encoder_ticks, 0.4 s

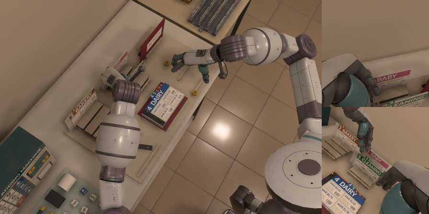R joints 120 55 -56 121 76 -91 43, 682 -180 209, -1 1 -100, 95 31 0, 119, tips 22 -14 152, 30 129 154, 6 130 154. L joints 122 34 -69 93 66 -74 76, 883 13 162, -1 -46 -89, -98 -15 9, 16, tips 21 -40 153, 30 -76 154, 6 -76 154. Torso joints 281. Base. Camera 413 494 1386, 20 -37 -91, -76 -64 9
3411,2671,1416,3419,2910,1016,2537,119,22,-14,152,30,129,154,6,130,154,3432,2435,1266,3106,2801,1205,2913,16,21,-40,153,30,-76,154,6,-76,154,281,0,0,2048

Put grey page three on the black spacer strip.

3412,2668,1414,3418,2908,1014,2539,119,22,-14,152,30,130,154,6,130,154,3417,2440,1262,3115,2790,1213,2911,16,21,-40,153,29,-76,154,6,-76,154,281,0,0,2048
